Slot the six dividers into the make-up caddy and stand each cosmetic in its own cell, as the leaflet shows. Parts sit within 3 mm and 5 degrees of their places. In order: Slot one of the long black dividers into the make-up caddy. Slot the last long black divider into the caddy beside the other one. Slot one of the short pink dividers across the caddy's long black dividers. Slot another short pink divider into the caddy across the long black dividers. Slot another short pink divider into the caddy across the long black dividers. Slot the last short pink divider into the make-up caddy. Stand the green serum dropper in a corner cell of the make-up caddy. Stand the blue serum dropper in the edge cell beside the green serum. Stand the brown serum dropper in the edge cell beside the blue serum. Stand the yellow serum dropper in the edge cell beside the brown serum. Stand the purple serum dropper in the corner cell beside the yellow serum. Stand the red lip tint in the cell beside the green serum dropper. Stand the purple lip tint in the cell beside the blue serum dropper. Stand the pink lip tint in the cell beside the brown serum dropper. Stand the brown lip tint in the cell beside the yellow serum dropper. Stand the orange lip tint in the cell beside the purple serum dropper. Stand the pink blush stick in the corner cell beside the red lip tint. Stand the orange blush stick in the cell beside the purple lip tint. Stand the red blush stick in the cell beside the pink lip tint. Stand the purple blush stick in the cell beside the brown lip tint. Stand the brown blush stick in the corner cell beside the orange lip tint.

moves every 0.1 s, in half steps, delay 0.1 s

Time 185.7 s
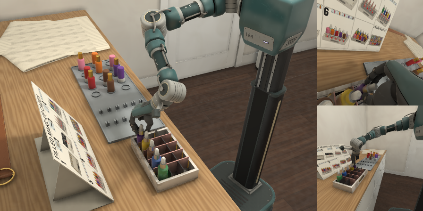C537 R488708484500600500406500535018t515531624i523564625m506564625r490543556l478542551e498633552

Rt500497500i500503500m500503500
Rt500497500r500500501
Ri500501500r500497503l500500503
Rr500498506l501498505
Rr500499504l501497504
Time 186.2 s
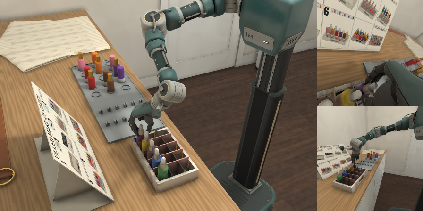C537 R488708484500600500406500535024t515528624i523567625m506567625r490541558l478542553e498633552

Rr500500503l501498504
Rr500500502l500500503
Rr500500502
Rr500500502l500500502
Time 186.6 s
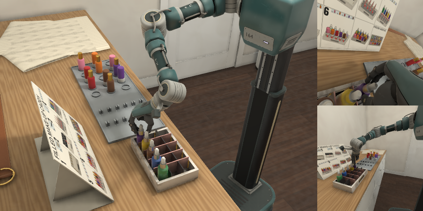C537 R488708484500600500406500535024t515527624i523567625m506567625r490540563l479540558e498633552

R502494500r500500502
R502470500r500500502
R502438502r500500502
R498408506e486450514
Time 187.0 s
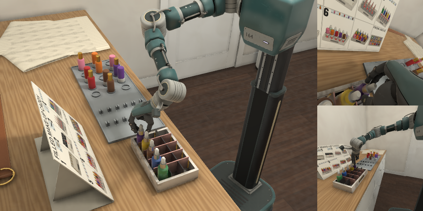C537 R487704484500600500406500535024t515527624i523567625m506567625r490540565l478539559e497631553

R490398518e484444522
R473418546e479454550
R455452577502502498500e475466584
R442480597
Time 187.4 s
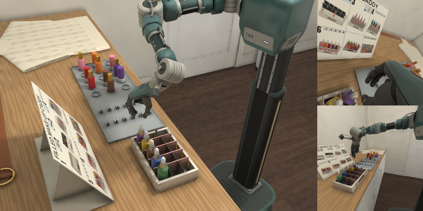C537 R484687490500600500406500535024t515527624i523567625m506567625r490540566l479539559e493621564

R438492599t500499500
R440496599500502500500
R442498597e498492600
R442500599e504490600
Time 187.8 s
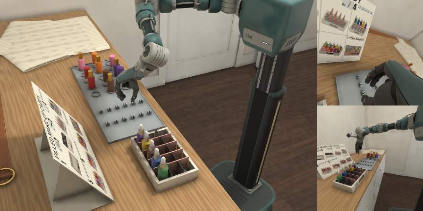C537 R471686510501600500407501536025t515527624i523567625m506567625r490540566l479539559e491619585

R440500599e508486594
R440502601500502500500
R440498599i500501500m500501500
R440496599500502500500
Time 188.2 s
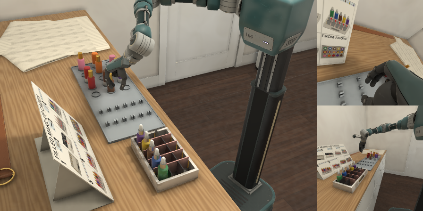C537 R458686530501600499407501537025t515526624i523567625m506567625r490540566l479539559e493617604

R440498599500502500500
R440498599e527496570
R442500599500502500500e529494566
R442500601e529494560
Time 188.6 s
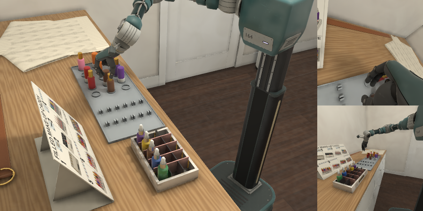C537 R446686551501600499408502538026t515526624i523568625m506568625r490540566l479539559e499617619

R442502601e527498552
R440506599500502502500
R442514597
R447528591500502500500
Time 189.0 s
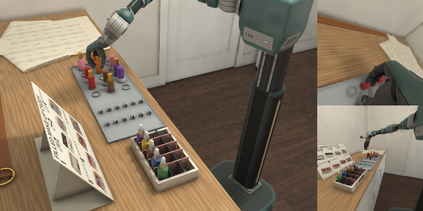C537 R433687571501600499408501539026t515526624i523568625m506568625r490540566l479539559e504617628

R451546583
R465558559
R483562534
R498540512
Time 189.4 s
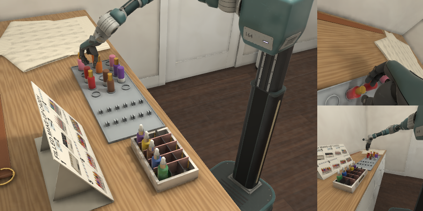C537 R424697586502600499408502540026t515526624i523568625m506568625r490540566l479539559e505619629

R502514502
hold
hold
hold
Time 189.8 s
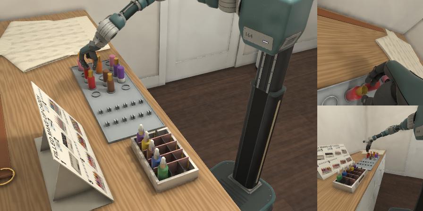C537 R424700587501600499408502540026t515526624i523568625m506568625r490540566l479539559e505620629

R502522500500502502500
R500540500t500503500i500498500m500497500
R502538500t500505500i500495500m500495500
R502516500t500505500m500495500
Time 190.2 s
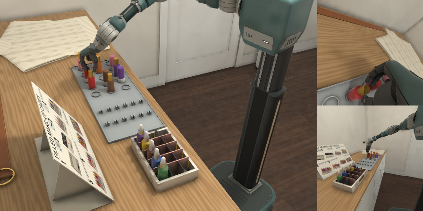C537 R423706587501600499409501540024t515528624i523567625m506566625r490540566l479539559e504622627

R504502500t500504500i500495500m500495500
Rt500499500i500495500m500495500
Rt500501500i500499500m500499500
Rt500507498i500499499m500498499r500500499
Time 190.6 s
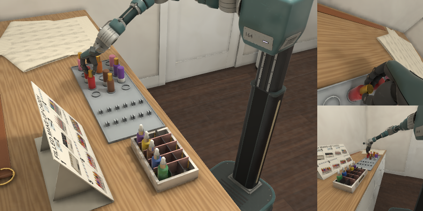C537 R423707587501600499409501541017t515529625i524561626m506561626r490540566l479539559e504622627

Rt501514496i499497499m500497498r500500497l500500498
R504486500t501516495i499494498m499494497l501500497
R504462500r500500497e504484508
R508430492i499492498m500493497r500500497l501501498
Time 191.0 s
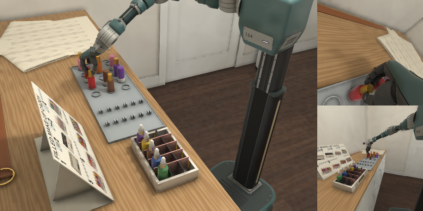C537 R423705587501600499409501540015t515532624i524562625m506562625r490540563l479539557e504621627

R516406482m500493497r500500497l500500498
R529400462r500500497l500500498
R541406445r500500497l500500498
R551422425
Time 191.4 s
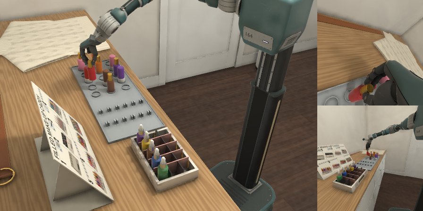C537 R427688582500600499409501540014t515532624i524562626m506562625r490540560l479540554e506617631

R559440413r500501498l500501498
R563456407e478488470
R568466403e473490460
R570476401r499501499l500501499e473492450
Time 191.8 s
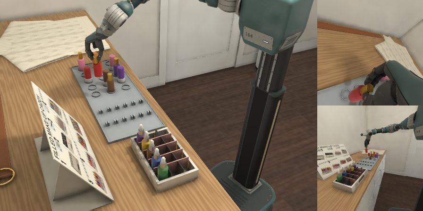C537 R438676565500600499409500540014t515532624i524562626m506562625r490541558l479541552e503614625

R570484399e473494444
R568488401e469496435
R570492401t501513496i499493497r500501499l500500499e469498425
R572496399e471498420
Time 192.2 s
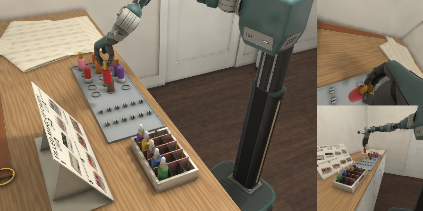C537 R451673545500600499409501540014t515532624i524562626m506562625r490542557l478542552e496614612

R570498399e473500414
R570498401e477502410
R570498401e483502408
R572498401e488504402
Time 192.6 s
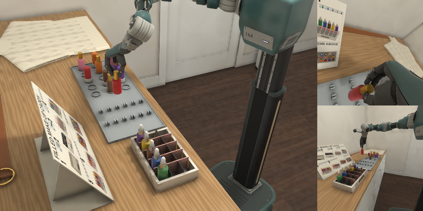C537 R465673525501600500409501541014t515532624i524561625m506562625r490542556l478542551e491613594

R572498401e494502398
R570496401e500502396
R570498401
R570498401
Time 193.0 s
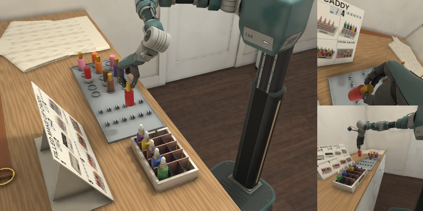C537 R478673504501600500409501541014t515532624i524561625m506562625r490542556l478541551e491614573

R570498401
R570498401
R572500401
R572500401
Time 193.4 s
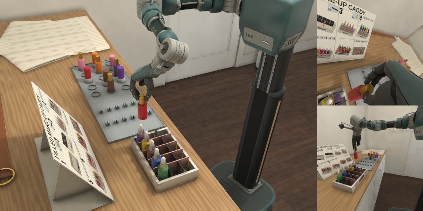C537 R492673484501600500409501541014t515532624i524561625m506562625r490542556l478541551e496617551

R570502401
R570508403
R570516403
R567530407
